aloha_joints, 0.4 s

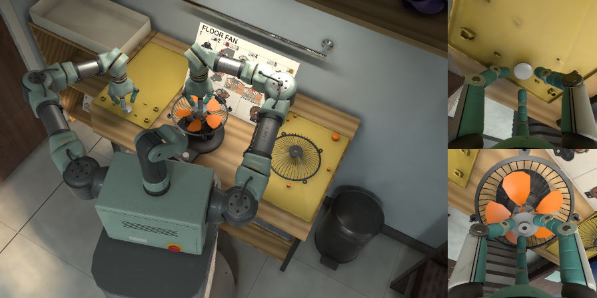R joints 106 14 -96 93 -108 106 -36, 481 -10 965, -1 0 -100, -18 -98 0, 36, tips 0 -23 146, 27 14 147, -23 11 147. L joints 95 47 -105 92 -115 93 -24, 531 298 829, 0 0 -100, 76 -65 0, 47, tips 0 32 146, 27 -16 146, -27 -16 147. Torso joints 286. Base. Camera -461 -213 2167, 54 6 -84, 18 -98 5
[1.650, 0.822, -1.835, 1.604, -2.014, 1.630, -0.421, 0.33, 0.000, 0.032, 0.146, 0.027, -0.016, 0.146, -0.027, -0.016, 0.147, 1.856, 0.247, -1.679, 1.621, -1.878, 1.842, -0.624, 0.25, 0.000, -0.023, 0.146, 0.027, 0.014, 0.147, -0.023, 0.011, 0.147, 0.286, 0.000, 0.000, 0.000]

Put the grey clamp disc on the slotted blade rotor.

[1.650, 0.822, -1.835, 1.604, -2.014, 1.630, -0.421, 0.33, 0.000, 0.032, 0.146, 0.027, -0.015, 0.147, -0.028, -0.016, 0.147, 1.836, 0.248, -1.685, 1.629, -1.890, 1.824, -0.609, 0.15, 0.000, -0.014, 0.142, 0.012, 0.007, 0.141, -0.009, 0.005, 0.141, 0.286, 0.000, 0.000, 0.000]
